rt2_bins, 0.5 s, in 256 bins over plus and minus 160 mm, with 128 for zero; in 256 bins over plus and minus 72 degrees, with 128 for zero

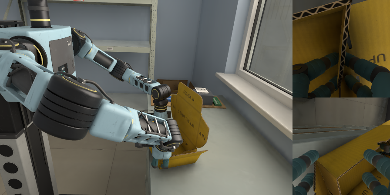R 471 -111 849, -6 61 -79, -3 79 61, 60, tips 18 -38 131, 19 38 131, -19 39 131, -19 -45 131. L 495 101 797, 4 0 -100, -2 100 0, 0, tips 19 4 130, 19 -8 130, -19 -4 130, -19 12 131. Base. Camera 411 -718 1331, 1 92 -38, 100 0 3

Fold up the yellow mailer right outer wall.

0 128 129 127 127 128 127 117 128 128 128 128 128 128 128 128 128 128 134 128 128 128 128 128 128 128 254 128 128 128 128 128 128 128 128 128 128 128 128 128 128 128
